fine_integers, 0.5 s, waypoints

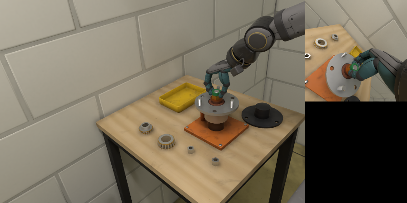R 447 41 136, 3 0 -100, 100 -1 3, 18, tips 14 25 103, 20 55 105, 5 55 105. Base. Camera 67 562 504, 69 -52 -51, -65 -75 -12
44664,4083,13551,22134,21976,302,1804,1387,2453,10348,1959,5497,10453,495,5536,10453,0,0,0

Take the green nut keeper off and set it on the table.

44795,4126,14164,22125,21971,322,304,1586,5288,9104,1750,4006,9957,402,3939,9763,-2,5,1
